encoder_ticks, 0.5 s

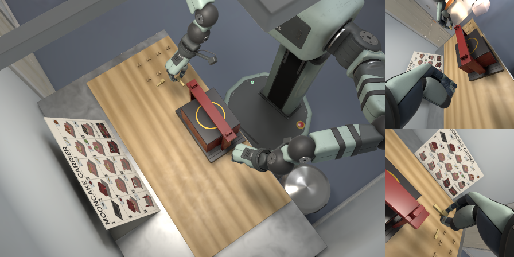R joints 135 31 50 130 63 16 12, 463 -171 212, 0 0 -100, 98 -17 0, 3, tips 13 29 104, 13 51 105, 5 37 55, -8 35 50. L joints 117 50 68 93 51 -32 -107, 518 187 240, 1 0 -100, -29 96 0, 0, tips 18 -37 68, 14 -40 105, 6 -37 62, -9 -34 56. Torso joints 816. Base. Camera 806 310 1351, -21 -26 -94, -72 69 -3
3582,2398,2621,3526,2770,2229,2181,3,13,29,104,13,51,105,5,37,55,-8,35,50,3374,2612,2822,3109,2624,1684,834,0,18,-37,68,14,-40,105,6,-37,62,-9,-34,56,816,0,0,2048

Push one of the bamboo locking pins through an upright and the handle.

3613,2375,2640,3602,2795,2213,2274,0,14,34,103,14,46,104,5,37,56,-8,35,50,3374,2612,2822,3108,2624,1683,834,0,18,-37,68,14,-41,105,6,-37,62,-9,-33,56,815,0,0,2048
